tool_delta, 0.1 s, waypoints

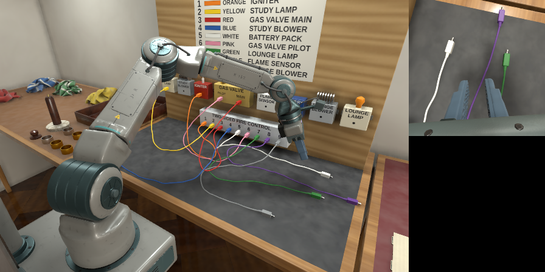R 301 416 672, 38 91 -13, -30 -1 -96, 22. Base. Camera 528, -1 46 89, 100 3 0

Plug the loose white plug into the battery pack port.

R545460570487500531500 B500500500
